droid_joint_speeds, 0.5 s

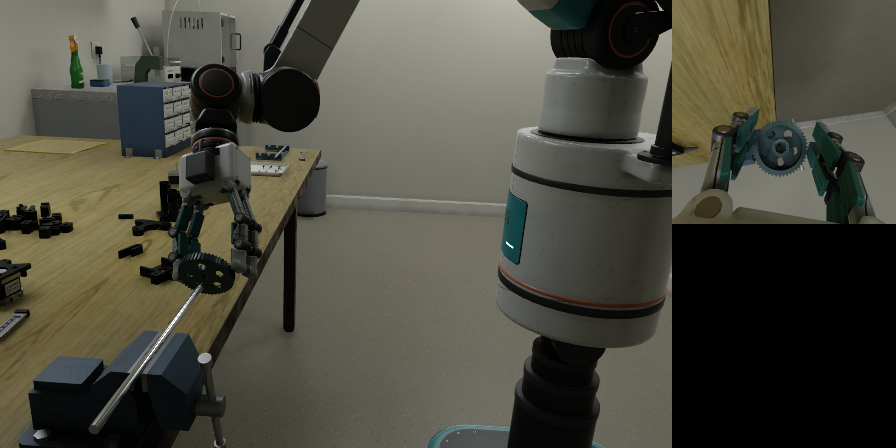R joints -19 58 151 39 86 123, 602 364 98, -14 61 -78, -94 17 30, 70. Torso joints 147. Camera 415 1008 362, 5 -95 -30, -100 -7 4

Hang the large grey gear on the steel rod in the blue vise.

[-0.06, 0.03, -0.03, 0.00, -0.04, 0.04, 0.49, 0.000]
